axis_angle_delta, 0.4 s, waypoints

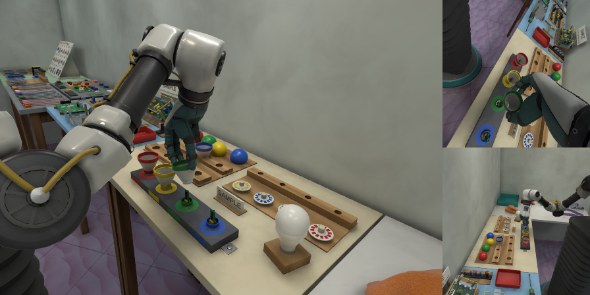R 396 -305 121, -6 -24 -97, 33 91 -25, 49, tips 15 14 124, 24 77 125, 6 77 125, -10 43 56, -22 42 51. Base. Camera 24 -666 372, 75 53 -39, 59 -80 4

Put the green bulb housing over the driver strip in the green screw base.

position: -0.4 -0.1 -0.6; rotation: -0.20 0.23 0.95 1.2; gripper: 3.4; thumb: 0.1 1.5 -0.2; index: -0.1 -0.8 -0.1; middle: 0.0 -0.8 -0.2; ring: 0.0 0.0 0.0; little: 0.1 -0.1 0.1
base: 0.0 0.0 0.0
